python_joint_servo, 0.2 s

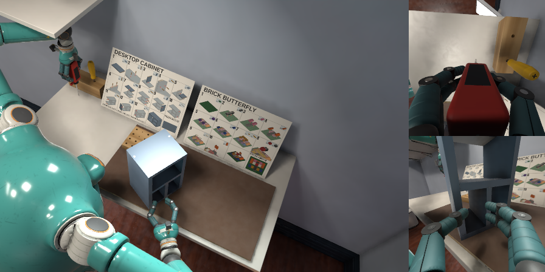R joints 63 84 -115 122 58 54 80, 323 -175 106, 45 89 -1, 89 -45 1, 30, tips 0 -24 145, 12 23 146, -12 23 146. L joints 73 115 -67 107 -72 81 38, 343 516 214, 0 2 -100, 90 44 1, 35, tips 0 25 144, 12 -27 146, -12 -27 146. Torso joints 471. Base. Camera -5 -574 1284, 46 37 -80, 76 -64 13
right.servo_j([1.105, 1.474, -2.010, 2.126, 1.015, 0.939, 1.390])
right.gripper.move(0.030)
right.move_thumb(0.000, -0.024, 0.145)
right.move_index(0.012, 0.023, 0.146)
right.move_middle(-0.012, 0.023, 0.146)
left.servo_j([1.268, 2.005, -1.167, 1.875, -1.265, 1.408, 0.655])
left.gripper.move(0.035)
left.move_thumb(0.000, 0.025, 0.144)
left.move_index(0.012, -0.027, 0.146)
left.move_middle(-0.012, -0.027, 0.146)
torso.move(0.471)
base.move(0.000, 0.000, 0.000)

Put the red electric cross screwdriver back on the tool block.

right.servo_j([1.105, 1.474, -2.010, 2.125, 1.015, 0.939, 1.391])
left.servo_j([1.235, 2.036, -1.191, 1.766, -1.241, 1.395, 0.506])
left.gripper.move(0.020)
left.move_thumb(0.000, -0.009, 0.128)
left.move_index(0.012, 0.003, 0.134)
left.move_middle(-0.012, 0.002, 0.135)
